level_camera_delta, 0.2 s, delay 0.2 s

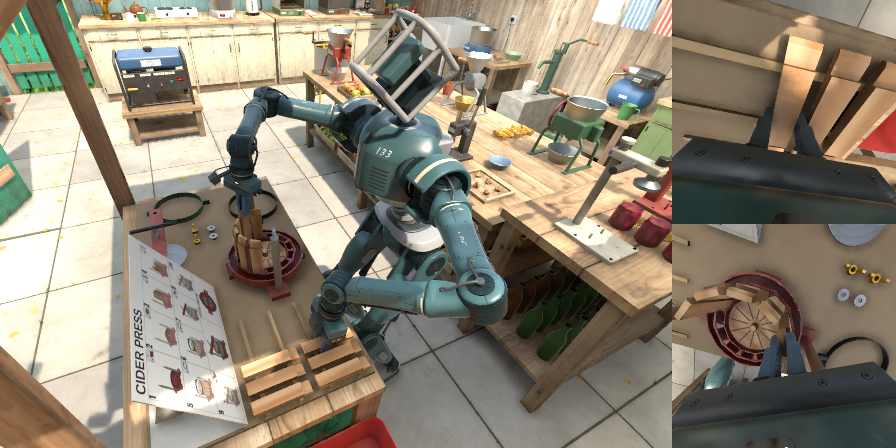R -252 657 839, -7 99 -10, -83 0 56, 9. L 0 814 498, -16 99 -7, 42 0 -91, 29. Base. Camera 846, 3 64 77, 100 -5 0

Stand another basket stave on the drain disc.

R500509500500500500491 L502475502504500499491 B500500500
